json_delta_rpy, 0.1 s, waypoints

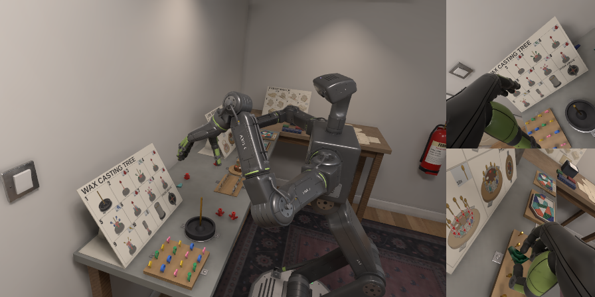R 471 -399 67, 14 0 -99, -9 -100 -1, 11, tips 18 28 107, 17 64 109, 7 45 66, -10 42 58, -22 41 53. L 427 390 360, 1 0 -100, -100 -1 -1, 96, tips 15 12 123, 21 -106 124, 4 -106 125, -13 -107 122, -28 -104 102. Base. Camera 138 1106 736, 27 -88 -40, -95 -32 7

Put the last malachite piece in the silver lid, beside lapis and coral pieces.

{"right": {"position": {"x": -29.2, "y": -111.3, "z": -0.4}, "rotation": {"roll": 0.2, "pitch": 0.1, "yaw": -19.8}, "grip": 0.00, "thumb": {"thumb_x": 0.0, "thumb_y": 2.5, "thumb_z": -1.8}, "index": {"index_x": 0.5, "index_y": -5.2, "index_z": -2.6}, "middle": {"middle_x": 0.0, "middle_y": -1.0, "middle_z": 0.8}, "ring": {"ring_x": 0.0, "ring_y": 0.1, "ring_z": -0.2}, "little": {"little_x": 0.8, "little_y": -0.7, "little_z": 0.7}}, "left": {"position": {"x": 0.3, "y": 0.3, "z": -0.2}, "rotation": {"roll": 0.0, "pitch": -0.1, "yaw": 0.1}}, "base": {"forward": -0.1, "left": 0.1, "turn_left": 0.0}}
